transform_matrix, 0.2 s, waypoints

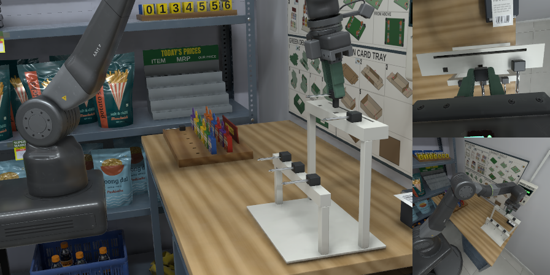R 668 -288 304, 17 0 -98, -1 -100 0, 23. Base. Camera 200 -1248 504, 19 95 -27, 98 -21 -6
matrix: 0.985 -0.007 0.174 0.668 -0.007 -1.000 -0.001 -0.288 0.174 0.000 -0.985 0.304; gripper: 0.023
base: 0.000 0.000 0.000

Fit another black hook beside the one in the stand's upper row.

matrix: 0.984 0.009 0.177 0.667 0.008 -1.000 0.005 -0.286 0.177 -0.004 -0.984 0.304; gripper: 0.000
base: 0.000 0.001 0.000
